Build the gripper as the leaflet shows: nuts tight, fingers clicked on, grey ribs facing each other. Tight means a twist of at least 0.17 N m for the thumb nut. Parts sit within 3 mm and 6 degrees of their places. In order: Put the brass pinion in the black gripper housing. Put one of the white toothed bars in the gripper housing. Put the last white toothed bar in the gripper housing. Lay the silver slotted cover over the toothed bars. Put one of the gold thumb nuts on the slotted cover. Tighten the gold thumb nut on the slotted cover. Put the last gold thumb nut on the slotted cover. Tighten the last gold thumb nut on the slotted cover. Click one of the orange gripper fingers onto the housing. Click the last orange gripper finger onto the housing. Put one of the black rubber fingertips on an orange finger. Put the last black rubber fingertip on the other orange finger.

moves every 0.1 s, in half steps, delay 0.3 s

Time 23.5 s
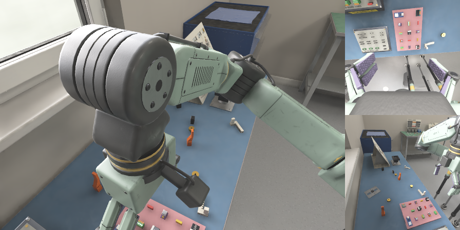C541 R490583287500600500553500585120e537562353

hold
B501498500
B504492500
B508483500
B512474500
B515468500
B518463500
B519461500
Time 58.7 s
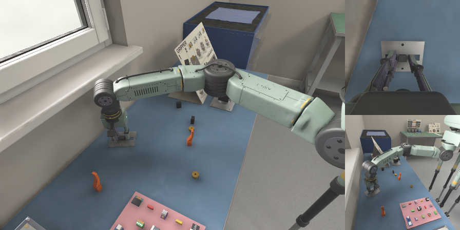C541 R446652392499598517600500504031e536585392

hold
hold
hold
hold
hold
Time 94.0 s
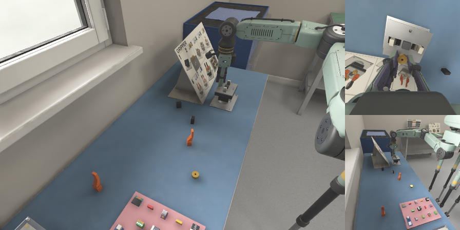C541 R556631461500600500481500402022e632566412

R502500501500376500500
R502500501500378500500e503516503
R502502501500376500500
R499502502500376500500e501516503
R499502502501378498500
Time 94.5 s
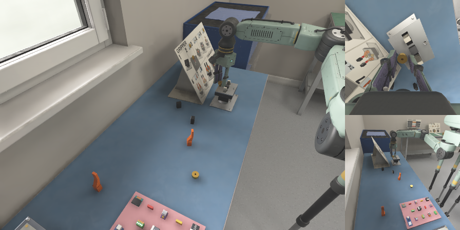C541 R556631461500600500570500428031e633570413

R499502502501378498500e501516503
R500502500500376500500e504514502
R502502501500374500500
R499500502500376500500e502512501
R497500501500376500500
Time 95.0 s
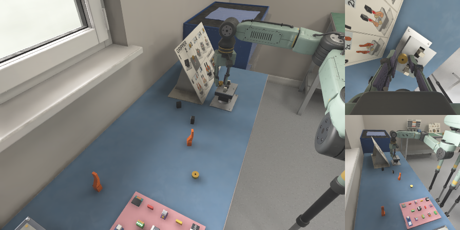C541 R556631461500600501596500528031e633574414

R500500500500378500500e499508502
R500500500500380500500
R500498500500378500500e499508502
R498500499500376500500
R500502500500376500500e499512502
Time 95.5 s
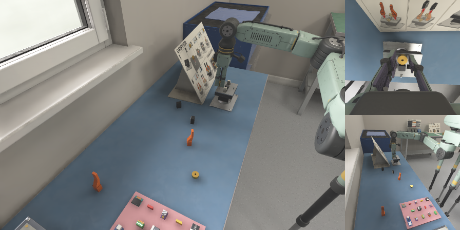C541 R556631461500600500519500598031e633577414

R500502500500376500500
R499502502500378500500e500506500
R500502500500378500500
R500502500500378500500e500502500
R498500499500378500500
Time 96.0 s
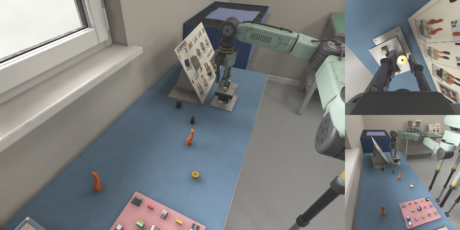C541 R556631461499600500422500563031e633580415

R500502500500386500500
R500502500500426500500e503504499
hold
hold
R500502500500500500500
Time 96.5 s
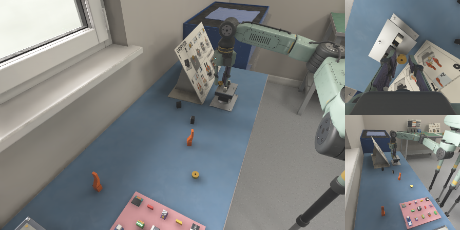C541 R556631461500600499404500472031e632582415

R500502500500502500486
R500502500500510500500
R500502500502524501500
R500502500502560501500
R500502500500596500500e500494500
R499502502499614502500
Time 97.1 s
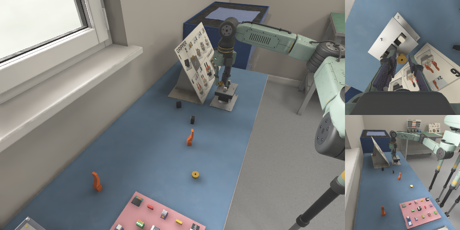C541 R556631461500600500403500477030e632581415

R499502502500618500500e501488498
R500502500500616500500
R500502500500616500493e503490497
R500502500500618500504
R500502500500618500500e503492497
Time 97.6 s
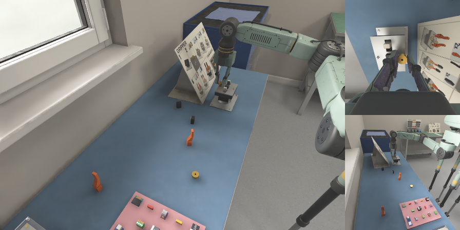C541 R556631461500600500424500565023e633579415

R500502500500620500500
R501502498500618500500e503488497
R499502497500618500500
R499502497500618500500e501490498
R499502497500618500500e501490498
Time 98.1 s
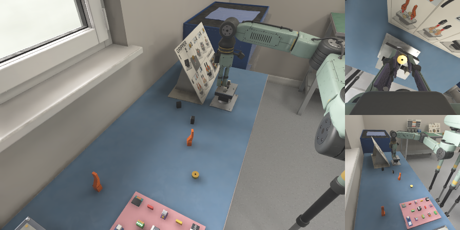C541 R556631462500600500518500598023e633577414

R499502497500616500500e502484496
R499502497500618500500
R499502497500620500500e499486497
R498502499500620500500
R498502499500616500500e499484497
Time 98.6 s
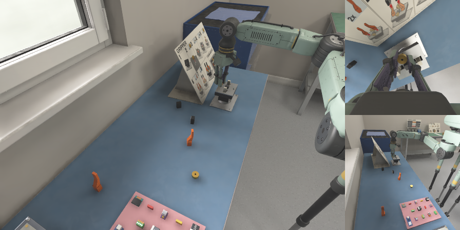C541 R557631461500600500594500535023e633574414

R498500499500618500500
R498500499500610500500e497480497
R500500500500572500500
hold
R500500500500506500500
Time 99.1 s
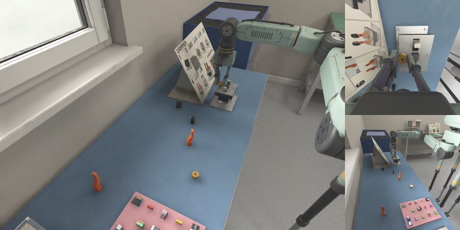C541 R556631461500600500578500438023e633570413

hold
hold
R498500499500550500500
R498500499500600500500e496488498
R498500499500624500500
R498500499500618500500e495478496
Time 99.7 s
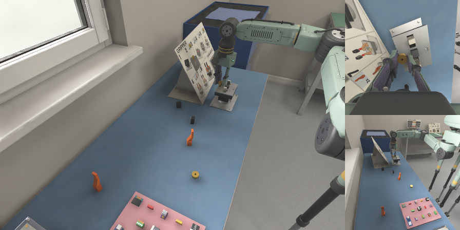C541 R556631461500600500568500427023e632569413

R501500498500578500500
hold
R501500498500506500500
hold
hold
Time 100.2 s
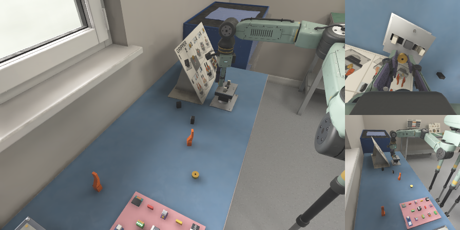C541 R556631461500600500488500401023e632566412

R501500498498500499510
R501500498498500499508
hold
hold
R499500502500492500500
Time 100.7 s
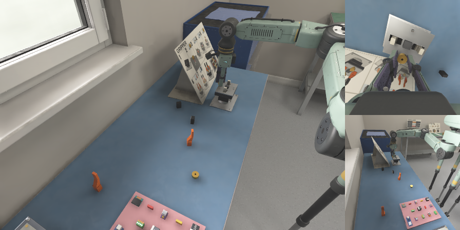C541 R556631461500600500487500401026e632566412

R499500502500456500500
R500500500500418500500e504512502
R502500501500398500500
R500500500500392500500e504512502
R500500500500392500500
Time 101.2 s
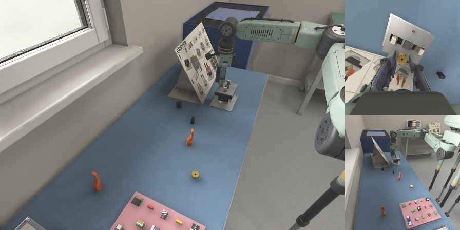C541 R556631461500600500507500400031e632567412

R502502501500392500500
R502502501500392500500e503518503
R500502500500392500500
R499502502500392500500e502510501
R499502502500400500500
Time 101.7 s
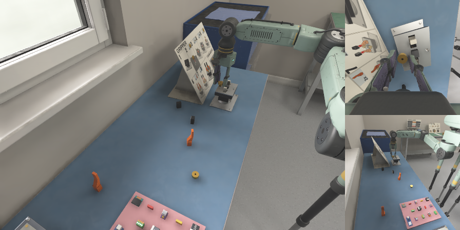C541 R556631461500600500586500448031e633572413

R501502503500434500500
R500502500500474500500
hold
hold
R500502500500510500486
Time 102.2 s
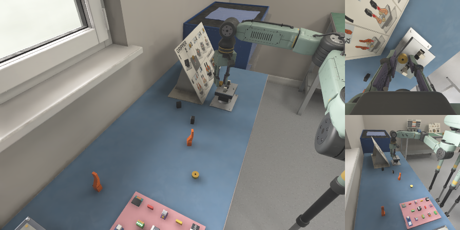C541 R556631461500600500598500522031e633574414

R500502500500524500500
R500502500500560500500e501490498
R499502497500592500500
R499502497500610500500e499484497
R499502497499606502500
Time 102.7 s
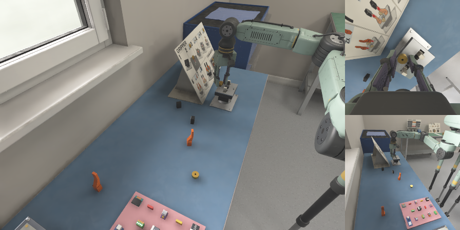C541 R556631461500600501599499511031e633573414

R500500500499570502500
R500500500500526500500
hold
R502500501500502500493
hold
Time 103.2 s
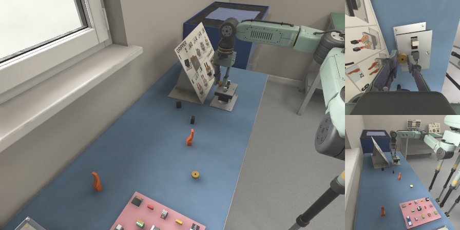C541 R556631461500600500579500439023e633571413

hold
R500500500500550500500e499488497
R500500500501600498500
R500500500501626498500e493472495
R498498499500620500500
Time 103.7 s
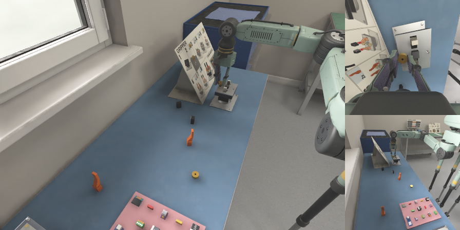C541 R556631461500600500578500437023e633571413

R498498499500580500493
R501498498500532500500
R501500498500508500500
hold
hold
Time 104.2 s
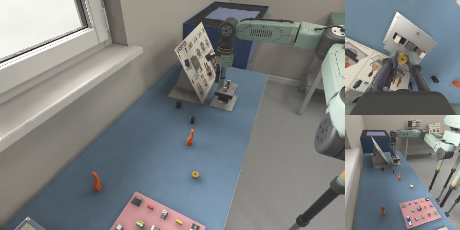C541 R556631461501600500503500400024e631567412

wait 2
R502500496500502500510
R502500496500500500507
hold
R500498500
R500490500
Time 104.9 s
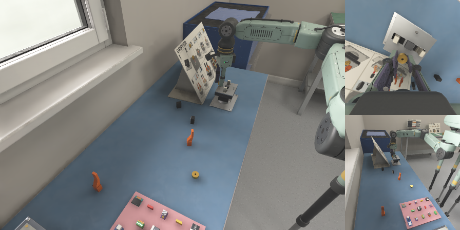C541 R556631461500600500501500400026e632567412

R497474497500496500500
R493468480500488500500
R486474455500474500500
R476488426500458500500e509488493
R464496397500438500500e509488493
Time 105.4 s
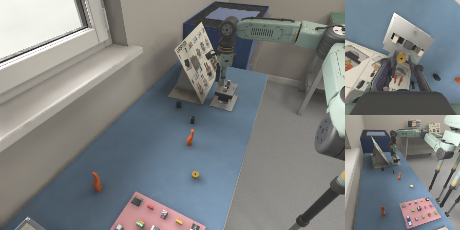C541 R556628460500600500504500400031e632565412

R459502378498422499500e506494496
R457506372498412499500e497506503
R456512370498406499500e488512508
R454514369498402499500e480514513
R456514370498400499515e469518518
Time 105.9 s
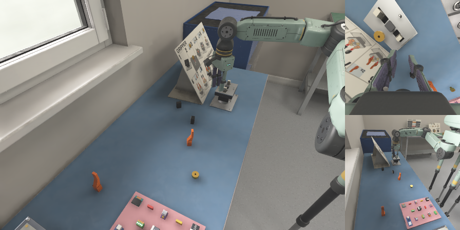C541 R548625437500600501551500414031e634563410

R457514372498400499500e455520521
R457516372498400499500e443522522
R456518374496402498500e430520523
R456520374496402498500e417520523
R455520372497400501500e404518517
